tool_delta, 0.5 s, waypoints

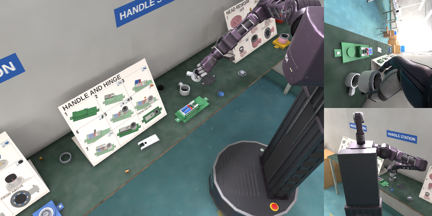R 174 889 939, -57 79 24, -39 0 -92, 32, tips 14 9 105, 13 69 105, 6 37 53, -9 36 47, -18 35 42. Base. Camera 1025, 0 78 63, 100 0 0

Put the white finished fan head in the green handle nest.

R534554488464517444485t499513498i501488499m500500500r500499500l501499501 B500500500
